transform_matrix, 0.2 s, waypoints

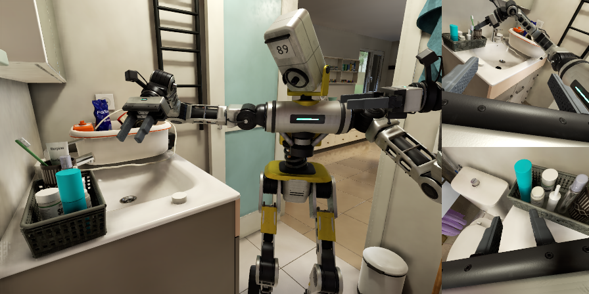R 481 -467 189, 76 -9 -65, -11 -99 1, 43. L 354 55 266, -15 -99 -7, -99 15 6, 110. Camera 955 -129 297, -94 -22 -25, -22 98 -2
right matrix: 0.643 -0.105 0.758 0.481 -0.062 -0.994 -0.085 -0.467 0.763 0.007 -0.646 0.189; gripper: 0.043
left matrix: 0.046 -0.987 -0.155 0.354 -0.079 0.151 -0.985 0.055 0.996 0.057 -0.071 0.266; gripper: 0.110

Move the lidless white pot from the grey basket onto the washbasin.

right matrix: 0.715 -0.166 0.679 0.516 -0.121 -0.986 -0.113 -0.482 0.688 -0.001 -0.725 0.166; gripper: 0.038
left matrix: 0.046 -0.987 -0.156 0.354 -0.079 0.152 -0.985 0.056 0.996 0.058 -0.071 0.266
